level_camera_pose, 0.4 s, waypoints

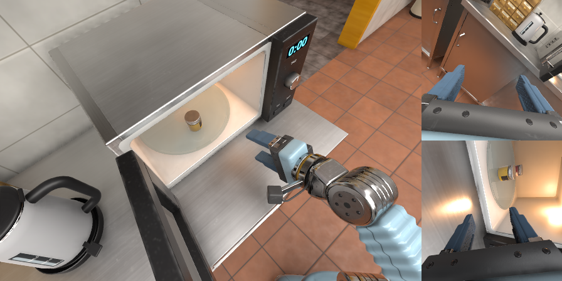R 61 438 244, -58 45 68, -30 -89 34, 62. L 45 511 -509, -80 24 55, 42 -43 80, 94. Camera 1448, -10 85 52, 99 12 0
R515610311442545568470411534062 L511628123420524555542457580094

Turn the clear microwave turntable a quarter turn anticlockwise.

R518608307442546568470411534094
